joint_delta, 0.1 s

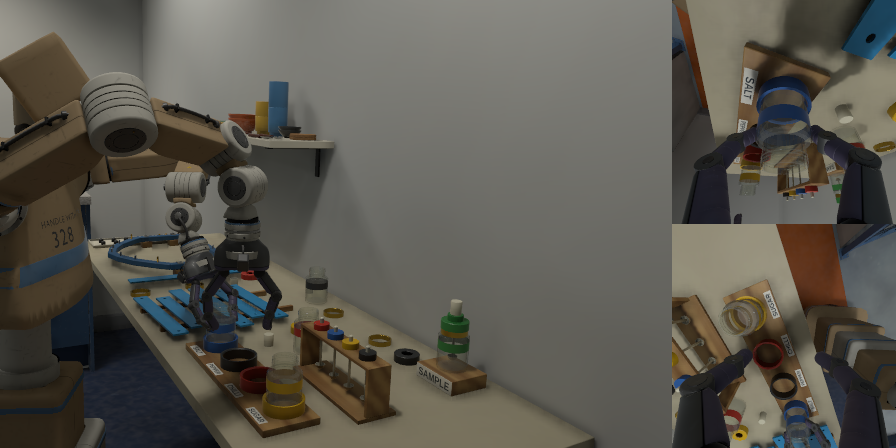R joints 127 19 -127 90 -67 33 -24, 440 -233 162, 0 0 -100, -100 0 0, 72, tips 0 -45 146, 0 44 147. L joints 101 15 -105 117 -56 -23 53, 393 27 76, 36 -37 -86, 70 71 -1, 54, tips 0 36 145, 0 -35 146. Torso joints 485. Base. Camera 458 -1267 527, 13 97 -18, 99 -13 4

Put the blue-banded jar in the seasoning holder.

R500500500499500500500499t500500500i500501500 L501502500501500502499486t500491499i500514498 B500500500
